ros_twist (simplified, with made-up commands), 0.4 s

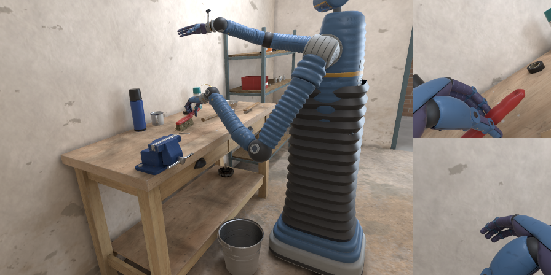R 844 164 1454, 54 80 -26, 84 -53 11, 116, tips 15 -27 139, 23 111 142, 6 111 142, -11 111 137. L 779 213 954, 44 -19 -88, -90 -9 -43, 19, tips 16 -22 146, 22 -58 140, 6 -55 143, -11 -56 137. Camera -222 1550 1340, 53 -78 -32, -84 -54 -6

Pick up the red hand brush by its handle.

right_twist: {linear: {x: 0.000, y: 0.000, z: 0.000}, angular: {x: 0.00, y: 0.00, z: 0.00}}
right_gripper: {position: 0.116}
right_thumb: {thumb_x: 0.000, thumb_y: 0.000, thumb_z: 0.000}
right_index: {index_x: 0.000, index_y: 0.000, index_z: 0.000}
right_middle: {middle_x: 0.000, middle_y: 0.000, middle_z: 0.000}
right_ring: {ring_x: 0.000, ring_y: 0.000, ring_z: 0.000}
left_twist: {linear: {x: -0.016, y: 0.113, z: 0.061}, angular: {x: 0.23, y: 0.02, z: 0.37}}
left_gripper: {position: 0.005}
left_thumb: {thumb_x: -0.004, thumb_y: 0.000, thumb_z: -0.001}
left_index: {index_x: 0.000, index_y: 0.000, index_z: 0.000}
left_middle: {middle_x: 0.000, middle_y: 0.000, middle_z: 0.000}
left_ring: {ring_x: 0.001, ring_y: 0.003, ring_z: 0.000}
